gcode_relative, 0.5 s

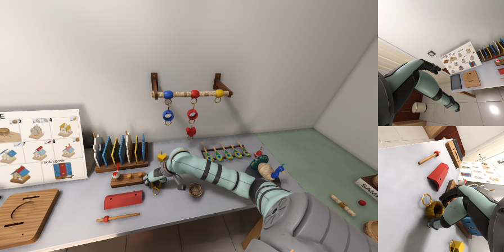R 463 -232 25, 21 -14 -97, 56 83 0, 55, tips 13 6 105, 17 75 105, 3 73 105. L 391 201 635, 0 0 -100, -100 0 0, 81, tips 13 10 103, 18 -89 104, 3 -89 105. Base. Head -41 31. Camera 119 -60 601, 58 -57 -58, -66 -75 7

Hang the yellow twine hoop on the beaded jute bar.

T1 G91 G1 X0.2 Y-0.4 Z-5.8 A0.0 B0.0 C0.0 S40.5
T1 M100 (thumb) 0.0 2.6 -0.1
T1 M100 (index) -0.2 -9.6 -0.4
T1 M100 (middle) 0.0 -3.8 0.0
